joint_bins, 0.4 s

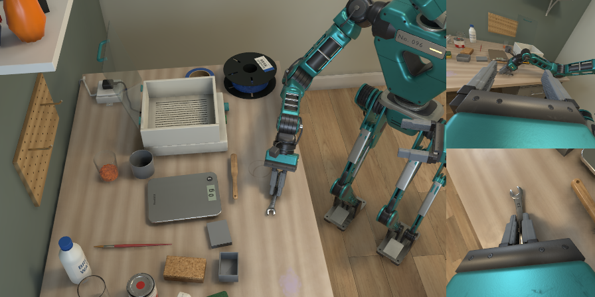R joints 39 21 -36 84 -147 67 8, 613 -132 773, 57 26 -78, 41 -91 0, 13. L joints 11 57 -8 128 114 -38 141, 409 129 1015, 40 -91 -7, -91 -41 8, 94. Torso joints 118. Camera 1413 407 2006, -49 -46 -73, -66 75 -3

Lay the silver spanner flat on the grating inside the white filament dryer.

142 149 142 149 150 157 127 0 128 128 128 128 128 128 128 255 128
